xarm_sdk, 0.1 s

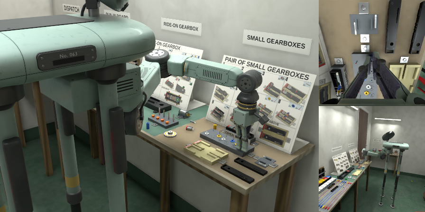R 643 -153 39, 0 0 -100, -100 1 0, 4. Base. Camera -285 -774 628, 60 71 -37, 76 -65 -1
arm.set_servo_cartesian([642.9, -152.9, 39.2, 179.9, -0.1, -90.7])
arm.set_gripper_position(28)
base.move(0.0, 0.0, 0.0)

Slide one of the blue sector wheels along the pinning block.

arm.set_servo_cartesian([642.8, -151.5, 46.2, 179.9, -0.1, -90.7])
arm.set_gripper_position(0)
base.move(0.0, -0.1, 0.0)
